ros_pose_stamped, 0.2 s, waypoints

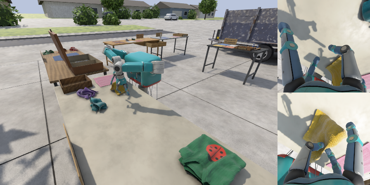R 381 99 109, 0 0 -100, -2 -100 0, 5, tips 0 -7 121, 76 0 122, 0 12 122, -76 0 122. L 444 307 117, -10 0 -100, 100 -1 -10, 37, tips 0 25 123, 94 0 110, 0 -25 123, -96 0 108. Base. Camera 892 1174 640, -50 -72 -49, -82 58 -1
right_pose: {position: {x: 0.3805, y: 0.0988, z: 0.1094}, orientation: {x: -1.000, y: 0.008, z: 0.000, w: 0.001}}
right_gripper: {position: 0.0052}
right_thumb: {thumb_x: 0.0000, thumb_y: -0.0070, thumb_z: 0.1214}
right_index: {index_x: 0.0756, index_y: 0.0000, index_z: 0.1222}
right_middle: {middle_x: 0.0000, middle_y: 0.0116, middle_z: 0.1216}
right_ring: {ring_x: -0.0758, ring_y: 0.0000, ring_z: 0.1219}
left_pose: {position: {x: 0.4444, y: 0.3069, z: 0.1168}, orientation: {x: -0.708, y: -0.704, z: 0.033, w: 0.036}}
left_gripper: {position: 0.0368}
left_thumb: {thumb_x: 0.0000, thumb_y: 0.0253, thumb_z: 0.1231}
left_index: {index_x: 0.0944, index_y: 0.0000, index_z: 0.1102}
left_middle: {middle_x: 0.0000, middle_y: -0.0250, middle_z: 0.1234}
left_ring: {ring_x: -0.0962, ring_y: 0.0000, ring_z: 0.1084}
base: {forward: 0.0000, left: 0.0000, turn_left: 0.000}

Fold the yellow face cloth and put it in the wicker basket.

right_pose: {position: {x: 0.3814, y: 0.0989, z: 0.1350}, orientation: {x: -1.000, y: 0.003, z: 0.000, w: 0.001}}
right_gripper: {position: 0.0004}
right_thumb: {thumb_x: 0.0000, thumb_y: 0.0068, thumb_z: 0.1125}
right_index: {index_x: 0.0755, index_y: 0.0000, index_z: 0.1222}
right_middle: {middle_x: 0.0000, middle_y: -0.0082, middle_z: 0.1085}
right_ring: {ring_x: -0.0755, ring_y: 0.0000, ring_z: 0.1221}
left_pose: {position: {x: 0.4443, y: 0.3068, z: 0.1168}, orientation: {x: -0.708, y: -0.704, z: 0.033, w: 0.036}}
left_gripper: {position: 0.0372}
left_thumb: {thumb_x: 0.0000, thumb_y: 0.0254, thumb_z: 0.1231}
left_index: {index_x: 0.0964, index_y: 0.0000, index_z: 0.1082}
left_middle: {middle_x: 0.0000, middle_y: -0.0255, middle_z: 0.1234}
left_ring: {ring_x: -0.0963, ring_y: 0.0000, ring_z: 0.1084}
base: {forward: -0.0002, left: 0.0000, turn_left: 0.000}
